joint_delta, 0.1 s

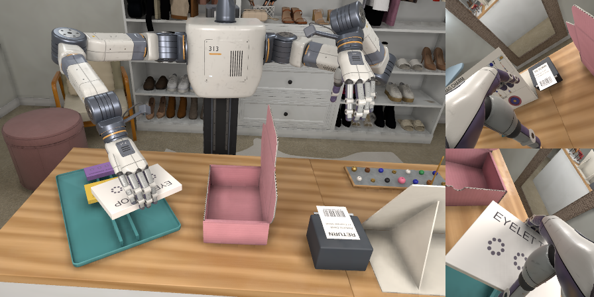R joints 106 54 -118 90 103 -38 -6, 628 -265 111, 2 0 -100, 80 60 1, 96, tips 15 -21 118, 21 115 119, 4 114 121, -13 114 118, -28 106 100. L joints 84 52 -51 108 67 -99 45, 560 260 304, 0 0 -100, -100 0 0, 96, tips 15 12 123, 21 -106 124, 4 -106 125, -13 -107 122, -28 -104 102. Torso joints 654. Base. Camera 1300 -114 629, -86 8 -51, 8 100 2

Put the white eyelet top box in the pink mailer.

R488461554491561450406500t498513504i500488505m500495501r500497502l500500500 L500501500500500500500500 B500500500
